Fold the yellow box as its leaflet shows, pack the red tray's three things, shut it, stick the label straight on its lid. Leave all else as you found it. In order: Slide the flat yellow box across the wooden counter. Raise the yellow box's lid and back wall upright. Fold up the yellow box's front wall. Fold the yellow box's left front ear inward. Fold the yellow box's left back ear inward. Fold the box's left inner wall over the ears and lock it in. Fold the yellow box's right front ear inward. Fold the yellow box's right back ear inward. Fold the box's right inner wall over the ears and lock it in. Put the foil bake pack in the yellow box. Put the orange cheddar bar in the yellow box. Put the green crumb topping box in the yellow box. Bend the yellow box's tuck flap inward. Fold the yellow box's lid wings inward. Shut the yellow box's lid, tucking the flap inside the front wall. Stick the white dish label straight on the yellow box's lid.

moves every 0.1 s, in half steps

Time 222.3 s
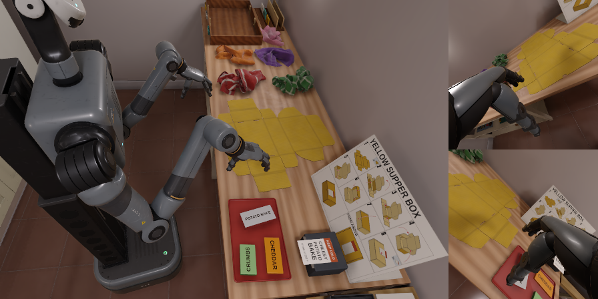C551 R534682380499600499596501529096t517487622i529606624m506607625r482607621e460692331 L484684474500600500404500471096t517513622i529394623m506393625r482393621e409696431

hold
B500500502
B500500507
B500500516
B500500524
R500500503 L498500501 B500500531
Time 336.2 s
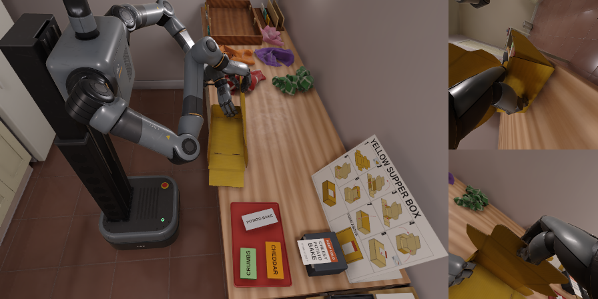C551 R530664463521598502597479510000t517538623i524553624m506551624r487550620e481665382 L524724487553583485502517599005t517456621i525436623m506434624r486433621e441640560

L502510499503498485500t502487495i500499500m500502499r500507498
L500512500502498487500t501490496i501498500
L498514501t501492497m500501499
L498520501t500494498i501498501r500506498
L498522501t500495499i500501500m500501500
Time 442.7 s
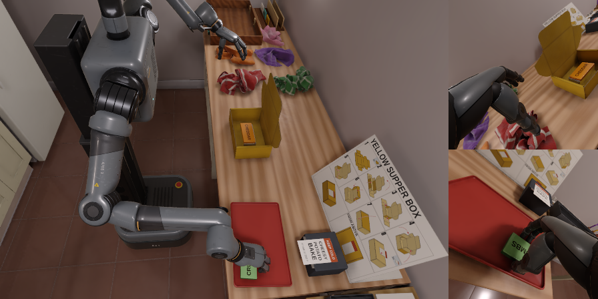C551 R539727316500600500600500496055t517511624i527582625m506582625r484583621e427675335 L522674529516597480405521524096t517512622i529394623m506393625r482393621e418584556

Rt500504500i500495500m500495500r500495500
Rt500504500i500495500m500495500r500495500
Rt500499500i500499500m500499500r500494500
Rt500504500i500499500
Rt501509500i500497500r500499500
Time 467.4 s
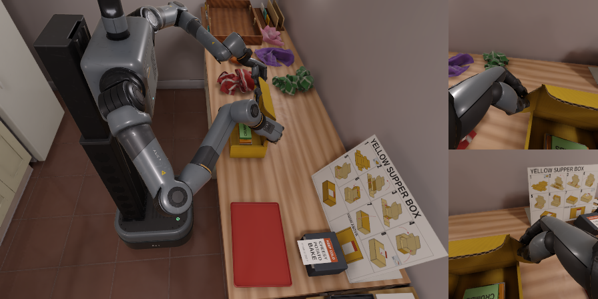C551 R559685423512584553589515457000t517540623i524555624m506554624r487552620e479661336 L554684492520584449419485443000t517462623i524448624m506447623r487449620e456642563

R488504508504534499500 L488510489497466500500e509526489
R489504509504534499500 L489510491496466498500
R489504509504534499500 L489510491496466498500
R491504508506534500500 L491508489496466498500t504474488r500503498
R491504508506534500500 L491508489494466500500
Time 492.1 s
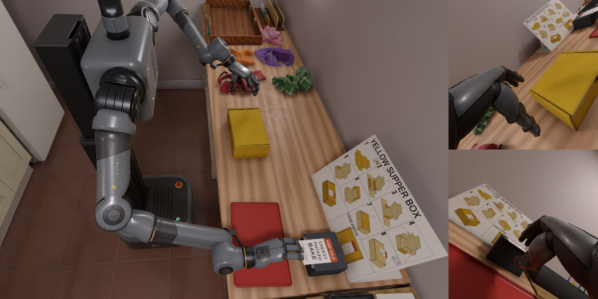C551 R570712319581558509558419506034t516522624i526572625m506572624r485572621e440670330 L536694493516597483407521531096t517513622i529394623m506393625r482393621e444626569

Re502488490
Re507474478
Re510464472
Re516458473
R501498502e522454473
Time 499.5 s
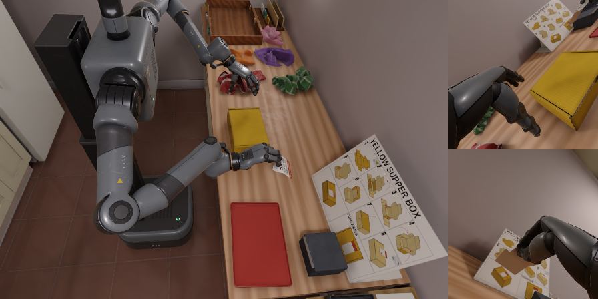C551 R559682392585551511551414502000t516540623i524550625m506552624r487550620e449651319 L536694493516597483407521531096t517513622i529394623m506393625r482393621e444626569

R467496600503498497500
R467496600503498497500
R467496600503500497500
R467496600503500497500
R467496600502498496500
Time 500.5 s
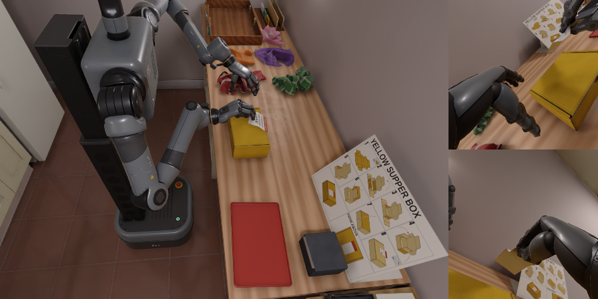C551 R541682444588546513546411499000t516539623i524550625m506552624r487550620e457686352 L536694493516597483407521531096t517513622i529394623m506393625r482393621e444626569

R461524587500500494500e505532570
R475516554
R492506518
hold
R500500497
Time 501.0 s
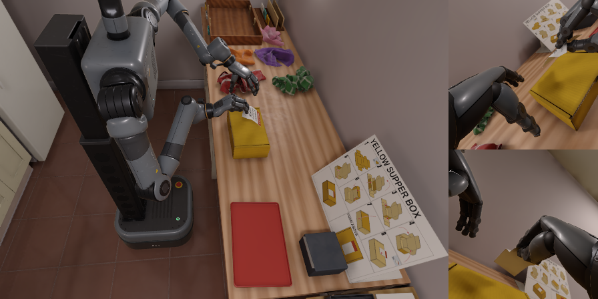C551 R536685456589544512544410499000t516539623i524550625m506552624r487550620e457691362 L536694493516597483407521531096t517513622i529394623m506393625r482393621e444626569

hold
hold
R506514500
R510530499
R509534498
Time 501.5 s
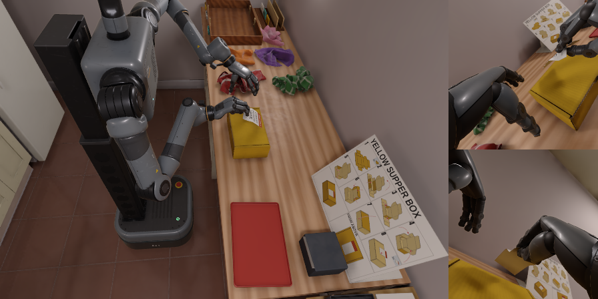C551 R537689456589544513544410499000t516539623i524550625m506552624r487550620e457691362 L536694493516597483407521531096t517513622i529394623m506393625r482393621e444626569

R506530498502498499500
R500526500
R494522500500500497500
R489520499
R487520498500500497500
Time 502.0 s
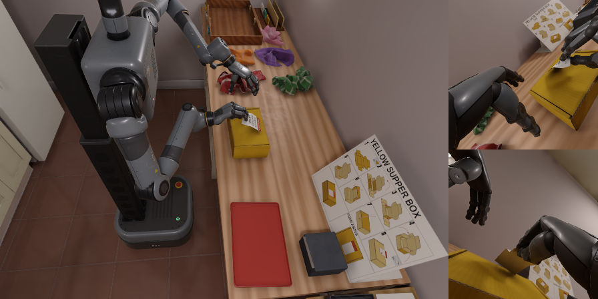C551 R536696456590542514542409498000t516539623i524550625m506552624r487550620e456691362 L536694493516597483407521531096t517513622i529394623m506393625r482393621e444626569

R487520498500500497500
R489520499
R489518499500502497500
R489520499
R492520499500500497500
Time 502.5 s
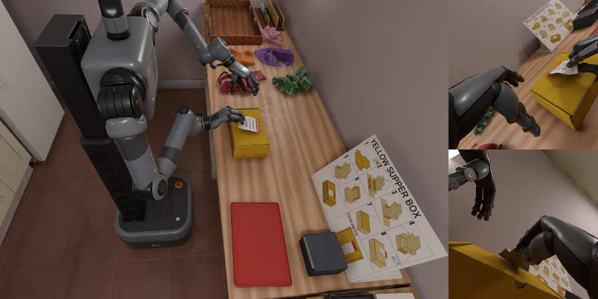C551 R533702455591540513540409498000t516539623i524550625m506552624r487550620e454692363 L536694493516597483407521531096t517513622i529394623m506393625r482393621e444626569

R493520498502500496500
R493522498500500497500
R493520501500500497500
R496512501
hold
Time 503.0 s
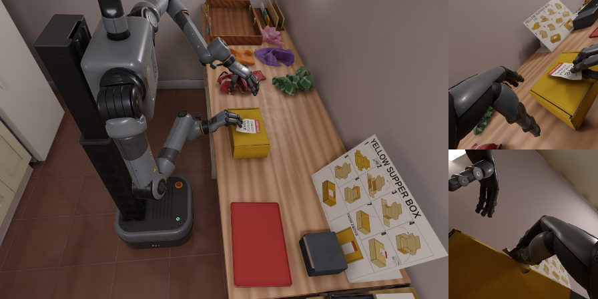C551 R532706455592537513538407497000t516539623i524550625m506552624r487550620e454692363 L536694493516597483407521531096t517513622i529394623m506393625r482393621e444626569

R499500498
hold
hold
R503500500500496500500
R503500500500492500500
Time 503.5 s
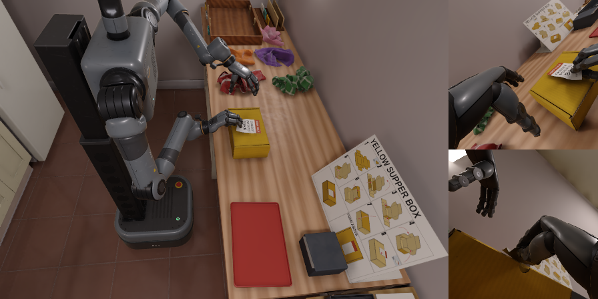C551 R532706455592537515538408498000t516539623i524550625m506552624r487550620e454692363 L536694493516597483407521531096t517513622i529394623m506393625r482393621e444626569

R504500499500490500500
R504500499500488500500e516490481
R504498499500490500500
R503500500500490500500
hold
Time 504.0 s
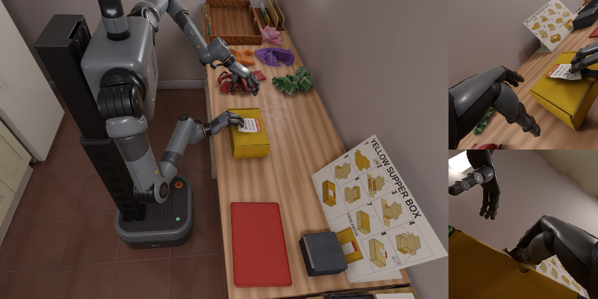C551 R533706455590537523538408502000t516539623i524550625m506552624r487550620e457690358 L536694493516597483407521531096t517513622i529394623m506393625r482393621e444627569

hold
hold
R497500503500502500500
R495500504500504500500
R494500502500506500500
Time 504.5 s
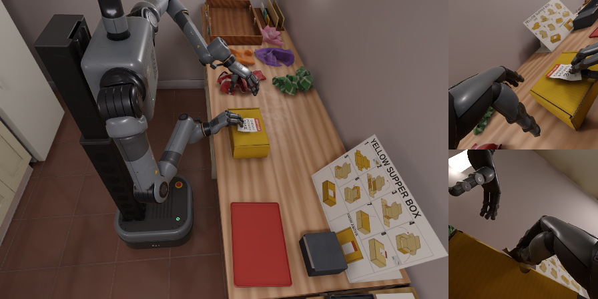C551 R532706456590537522538408501000t516539623i524550625m506552624r487550620e456690359 L536694493516597483407521531096t517513622i529394623m506393625r482393621e444626569

R494500502500506500500
R497502503500504500500
hold
hold
hold
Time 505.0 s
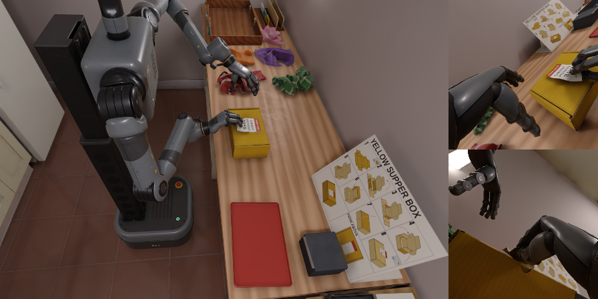C551 R532706456591537520538407500000t516539623i524550625m506552624r487550620e455691361 L536694493516597483407521531096t517513622i529394623m506393625r482393621e444626569

L506504473505512506500
L509510447510524512500
R502500499 L513512436512528514500
L513512436510526515500
L509512434510526515500
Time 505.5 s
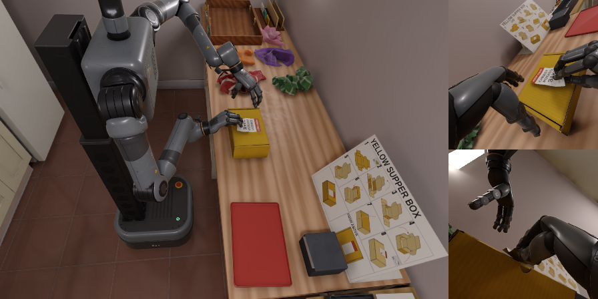C551 R532706456591537520538408500000t516539623i524550625m506552624r487550620e455691361 L538697479502599490415507552096t517513622i529394623m506393625r482393621e458630565

L509516437510524512500
L507524441508518509500
L508530448504512507500
L506532461503506503500e534522476
L503530473
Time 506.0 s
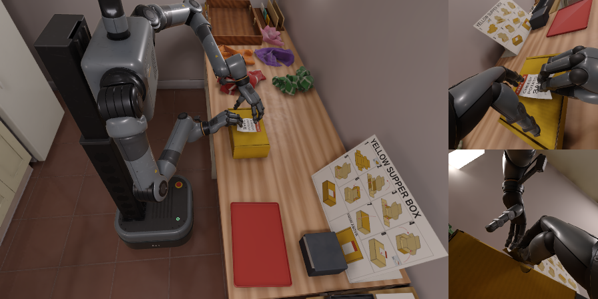C551 R532706456591537520538408500000t516539623i524550625m506552624r487550620e455691361 L539705466494600496422498563096t517513622i529394623m506393625r482393621e473636557

L501524489
L500520497
L500516500
L500514500
L498512501
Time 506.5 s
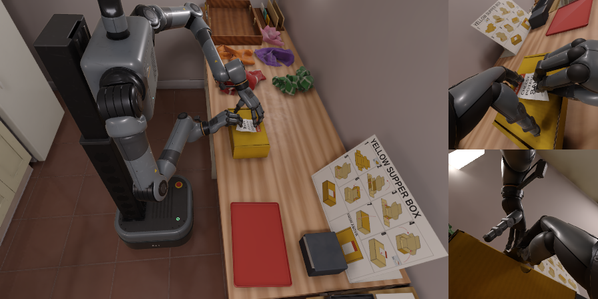C551 R532706456591537520538407500000t516539623i524550624m506553624r487550620e456691361 L540708465496600495422500563096t517513622i529394623m506394624r482393621e474640555

Rt503508498i500494498m500497499 Lm500499500
Rt503510497i499493497
hold
Rt503508498i500495498
Rt501503499i500498499m500499499
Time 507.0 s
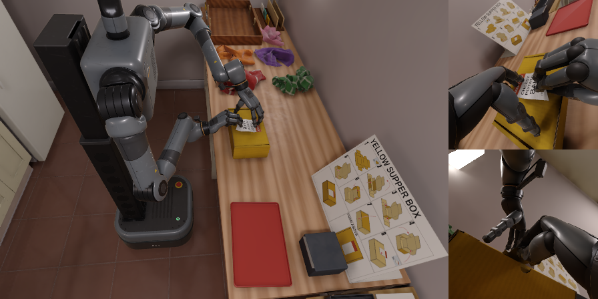C551 R532706456591537520538407500000t516539623i524549624m506553624r487550620e456691361 L540708465497600495422500563096t517513622i529394623m506393624r482393621e473640556

Rt500499500i500501500m500501500r500501500
Rt500498500i500502500m500502500r500502500
Rt500498500i500502500m500502500r500503500 Lm500499501
Rt500497500i500503500m500503500r500503500
Rt500494500i501508500m500506500r499507500
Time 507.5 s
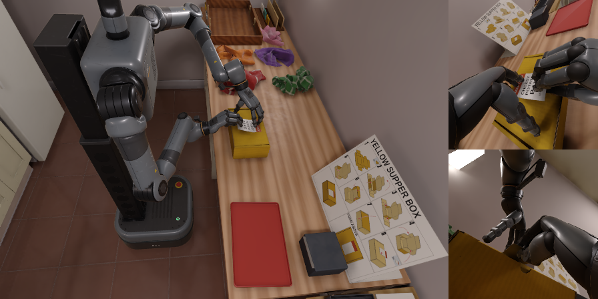C551 R532706456591537520538407500002t516535623i524552624m506556624r487553620e455691361 L540708465497600495422501563096t517513622i529394623m506393625r482393621e473640556

Rt501489499i501513500m500510500r499508500
Rt501489500r499509500
Rt502491500r499508501
Rt502494500
hold
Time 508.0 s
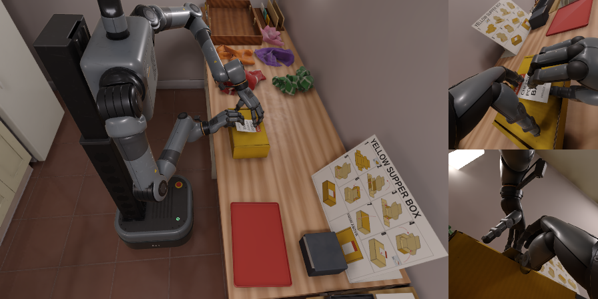C551 R532706456591537520538407500023t516525623i525564624m506565624r486564621e456691361 L540708465497600495422501563096t517513622i529394623m506393625r482393621e473640556

Lm500498500
hold
Rt501497501
hold
R496504501
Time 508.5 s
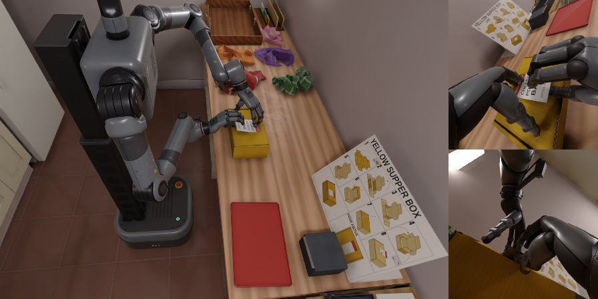C551 R532705456591537520538407500023t517525623i525565624m506565624r486565621e456691361 L539708465497600495422500563096t517513622i529394623m506393624r482393621e473640556

R492502499
R489502499
R489502499t501498500
R489502499t500499500
R489500499
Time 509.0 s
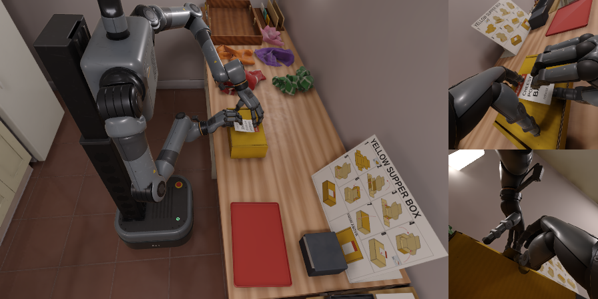C551 R529705456591537520538407500024t518524624i525565624m506565624r486565621e454691360 L539708465496600495422500563096t517513622i529394623m506392624r482393621e473640556

R489500499t499500500 Lm500499501
R487500498
R485498497t500501500
R483498496t500501500
R482500497t500503500 Lm500502501
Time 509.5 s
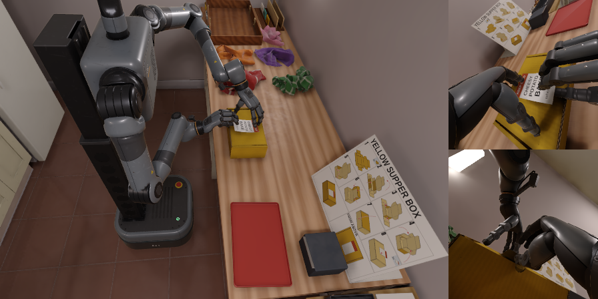C551 R525705455591537520538408500023t517525624i525565624m506565624r486565621e452691359 L539708465497600495422500563096t517513622i529394623m506390625r482393621e473640556

R480500499t500504500
R479498497t500503500e496500493 Lm500503501
R480498496
R490500498 Lm500504500
hold
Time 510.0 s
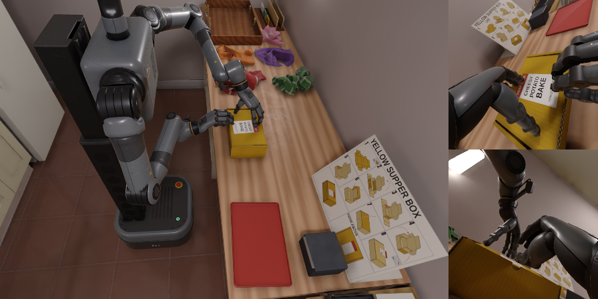C551 R520704455591537520538408500020t517528624i525565624m506565624r486565621e450691357 L540708465497600495422500563096t517513622i529394623m506391624r482393621e474640556

hold
Lm500505501
R500498497t500497500i500504500m500504500r500504500
R502492475t500491500i501509501m500509501r499509500 Lm500505502
R505488448t500486500i501514501m500514501r499513500
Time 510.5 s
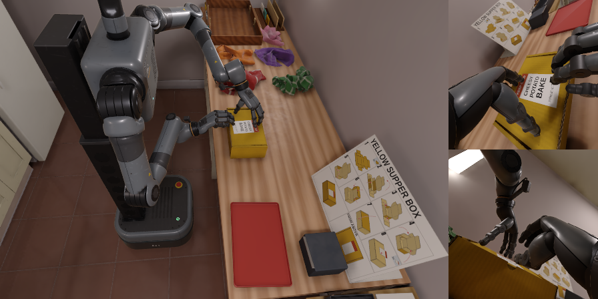C551 R521703451591537520538408500030t517524624i526570625m506571625r485571621e450690355 L540708465496600495422500563096t517513622i529394623m506391624r482393621e474640556

R507486438t500483500i502517500m500515500r499513500 Lm500506502
R507484438t500482500i502518500m500516500r499514501 L498506501
R507484438t500481500i502518500m500518500r499516500e498464446 L498494501
R507484438t500483500i501513500m500517500r499516499e501460446 L492480499502496506500m500506501
R509482437i501510500r499514499e498458449 L460478484504482507500m500503500
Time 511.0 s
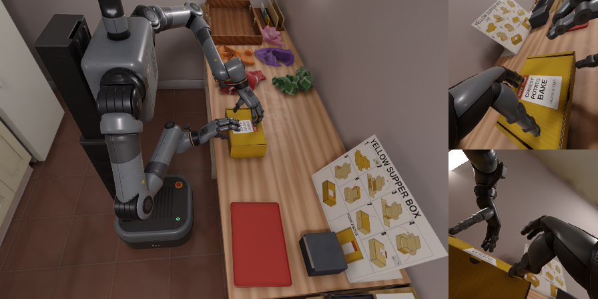C551 R522699434590538520538408500083t517496624i528596625m506596625r483594621e448680340 L538706464494600496420498560096t517513622i529394623m506397625r482393621e474639556

R509480437e495456451 L431486470505470509500m500497499
R509478440e496454456 L446502475504476507500
R510478441r500501500e497450457 L481516490
R513480441e499448459 L500522500m500498500
R513480441 L503520503
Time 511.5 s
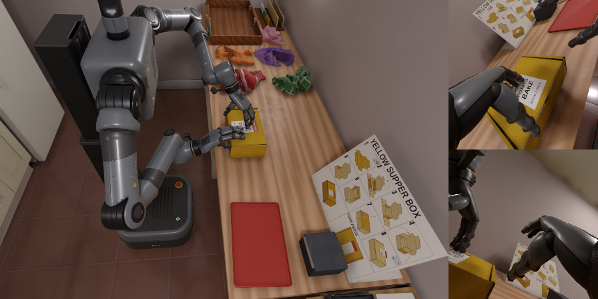C551 R525693417590538520538408500090t517493624i528600625m506599625r483600621e447666327 L529707460491600497413494549096t517513622i529394623m506393624r482393621e473644555

R513478441
R511478443 L496508501
R508488467 L498494501
L496482498501498504500
L472480490501488502500
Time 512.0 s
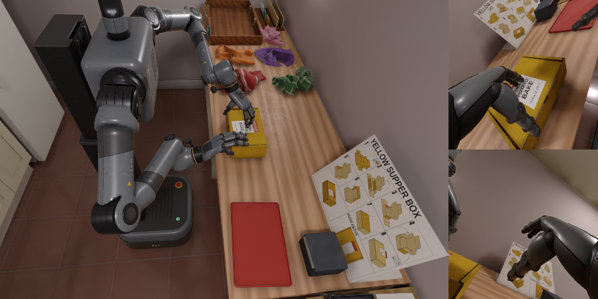C551 R527690408590538520538408500090t517494624i528600625m506599625r483600621e447656321 L528705460491600497412493547096t517513622i529394623m506393625r482393621e473643555

L449490484500478500500
L458506489500482500500
L485520495
L499524498
L503518500
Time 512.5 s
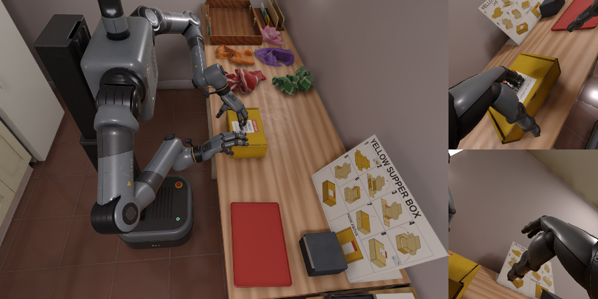C551 R527690408591538519538408500090t517494624i528600625m506599625r483600621e447656321 L522707458492600496408494538096t517513622i529394623m506392624r482393621e471649554

L501512502
L497508503
L498494501e505488503
L497480500m500502501
R502500499 L475480495500494503500
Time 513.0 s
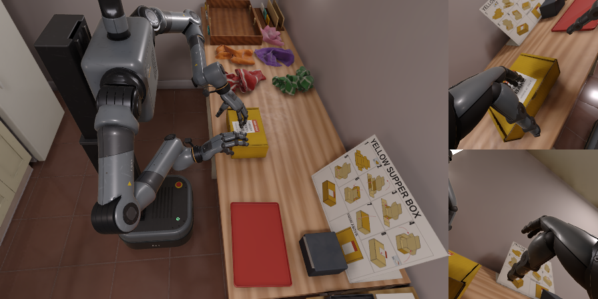C551 R527690408591538519538408500090t517494624i528600625m506599625r483600621e447656321 L521705458492600496408494538096t517513622i529394623m506393625r482393621e471647555

L451490489500490500500
L461506492500494500500
L485520497
L500524500
L503518500
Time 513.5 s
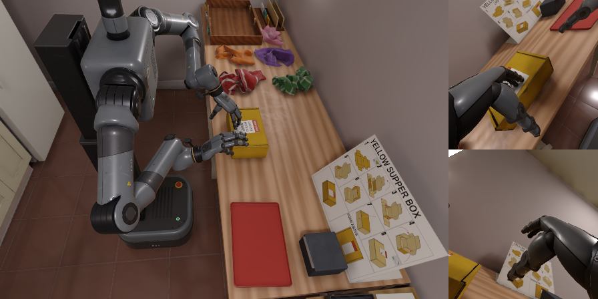C551 R527690408591538519538408500090t517494624i528600625m506599625r483600621e447656321 L515707457492600496406494534096t517513622i529394623m506393625r482393621e469651554

L498512501
L497508503
L498494501m500501500
L501480502
L503480500
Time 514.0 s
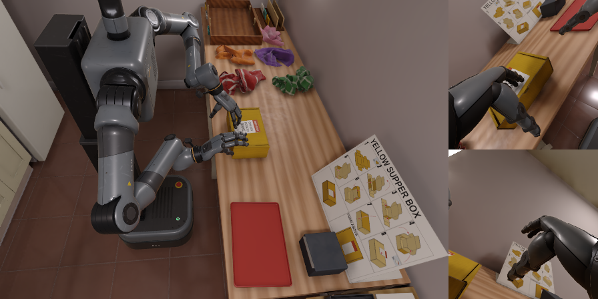C551 R527690408591538519538408500090t517494624i528600625m506599625r483600621e447656321 L515705457492600496406494534096t517513622i529394623m506393624r482393621e469650555

hold
hold
hold
L512474514499502498500e497470515
L525448529498508494500
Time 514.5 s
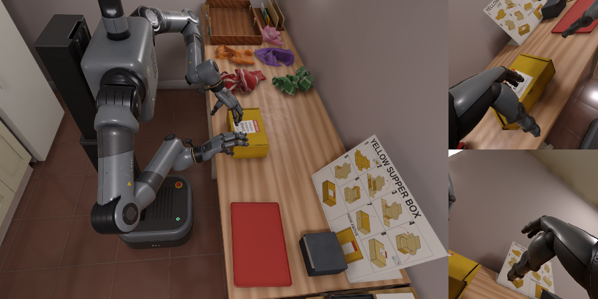C551 R527690407591538520538408500090t517494624i528600625m506599625r483600621e447656321 L516701459493600495407495535096t517513622i529394623m506393624r482393621e469647556

L536450545494514490500
L545466561492518488500
L553474570493520485500
L556474573493522485500
L557476572493522485500
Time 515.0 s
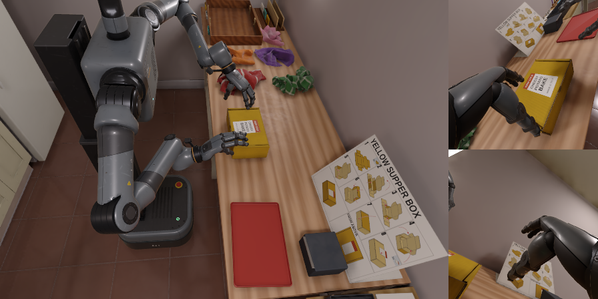C551 R527690408591538520538408500090t517494624i528600625m506599625r483600621e447656321 L530692476503599489415508552096t517513622i529394623m506393624r482393621e458630565

L557476572493522485500
L556476571491522487500
L553476568491520487500
L534484542494512490500
hold
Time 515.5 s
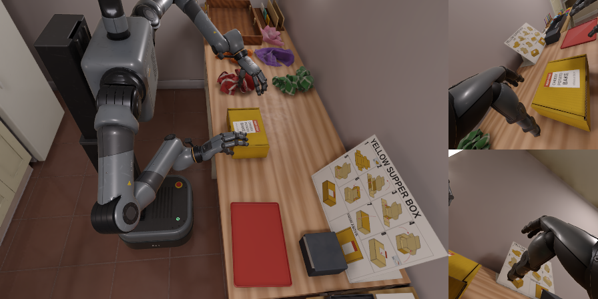C551 R527690408591538519538408500090t517494624i528600625m506599625r483600621e447656321 L543688490511597481426521564096t517513622i529394623m506393624r482393621e453617567

L500500500
hold
hold
hold
hold
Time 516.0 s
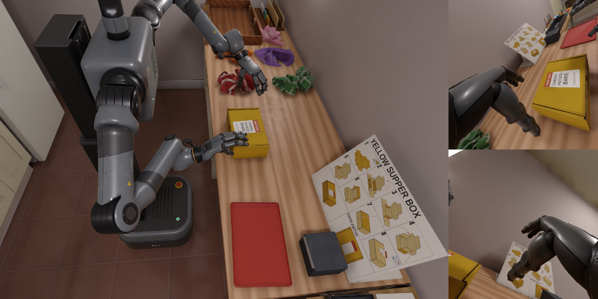C551 R527690408591538519538408500090t517494624i528600625m506599625r483600621e447656321 L543688490511597481426521564096t517513622i529394623m506393624r482393621e453617567

hold
hold
hold
hold
hold
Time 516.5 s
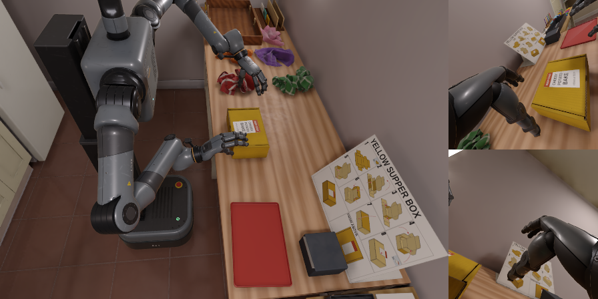C551 R527690408591538519538408500090t517494624i528600625m506599625r483600621e447656321 L543688490511598481426521564096t517513622i529394623m506393624r482393621e453617567

done
